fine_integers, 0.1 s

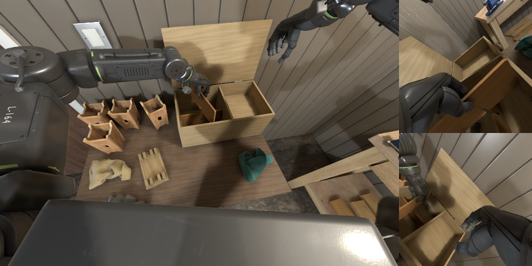R 543 -206 402, 0 0 -100, 92 40 0, 30, tips 13 18 104, 17 61 105, 4 61 105, -11 61 102, -23 63 92. L 564 15 214, 7 1 -100, -51 86 -3, 1, tips 13 -32 104, 20 -45 105, 6 -45 105, -8 -36 47, -18 -35 43. Base. Head 3 57. Camera 124 3 612, 54 3 -84, 5 -100 0
54339,-20581,40157,17234,26261,49,3045,1262,1791,10448,1735,6075,10496,370,6116,10520,-1089,6124,10239,-2338,6314,9159,56386,1538,21360,-8164,29573,-198,91,1309,-3185,10401,1997,-4537,10528,598,-4536,10493,-828,-3562,4692,-1818,-3464,4269,0,0,0,513,10017

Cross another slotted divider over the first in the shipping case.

54346,-20587,40154,17237,26266,32,3023,1260,1818,10444,1732,6080,10494,372,6121,10516,-1084,6081,10233,-2428,6346,9177,56382,1505,20647,-6648,29967,-308,13,1456,-4772,9765,1797,-3631,10159,441,-3743,10044,-841,-3537,4712,-1765,-3388,4345,-20,6,0,513,10014
